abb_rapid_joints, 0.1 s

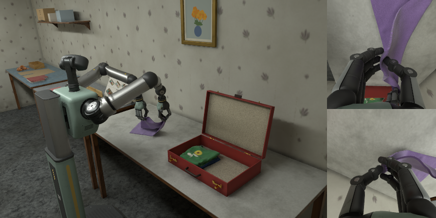R joints 120 26 -127 91 -59 19 20, 628 -167 165, 17 6 -98, -70 71 -7, 1, tips 0 -5 143, 23 2 145, 0 13 149, -23 1 145. L joints 112 9 -108 94 -69 15 3, 535 -22 154, 10 -6 -99, 99 13 10, 4, tips 0 13 143, 23 -4 145, 0 -9 147, -23 -4 145. Torso joints 687. Base. Camera -530 -1569 949, 59 72 -36, 76 -65 -6
T_ROB_R: MoveAbsJ [120.5,26.1,-126.8,91.3,-58.7,19.3,20.4], vmax, fine, tool0;
T_ROB_R: g_MoveTo 0.7;
T_ROB_R: Set_thumb [0.0,-5.1,143.0];
T_ROB_R: Set_index [23.0,1.7,144.7];
T_ROB_R: Set_middle [0.0,13.3,148.7];
T_ROB_R: Set_ring [-23.0,1.4,144.6];
T_ROB_L: MoveAbsJ [112.0,8.8,-108.3,94.2,-69.4,14.7,3.2], vmax, fine, tool0;
T_ROB_L: g_MoveTo 3.9;
T_ROB_L: Set_thumb [0.0,12.9,142.9];
T_ROB_L: Set_index [23.0,-4.0,144.7];
T_ROB_L: Set_middle [0.0,-8.7,146.6];
T_ROB_L: Set_ring [-23.0,-3.6,144.6];
Set_torso [686.8];
Set_base [0.0,0.0,0.0];

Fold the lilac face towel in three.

T_ROB_R: MoveAbsJ [124.5,26.7,-126.3,96.0,-59.3,19.6,16.1], vmax, fine, tool0;
T_ROB_R: g_MoveTo 0.2;
T_ROB_R: Set_thumb [0.0,1.2,140.4];
T_ROB_R: Set_index [23.0,2.4,144.7];
T_ROB_R: Set_middle [0.0,1.7,144.0];
T_ROB_R: Set_ring [-23.0,1.3,144.7];
T_ROB_L: MoveAbsJ [115.4,12.3,-107.8,98.0,-69.9,16.1,1.0], vmax, fine, tool0;
T_ROB_L: g_MoveTo 0.0;
T_ROB_L: Set_thumb [0.0,7.0,140.8];
T_ROB_L: Set_index [23.0,-3.7,144.4];
T_ROB_L: Set_middle [0.0,-2.6,144.2];
T_ROB_L: Set_ring [-23.0,-3.3,144.0];
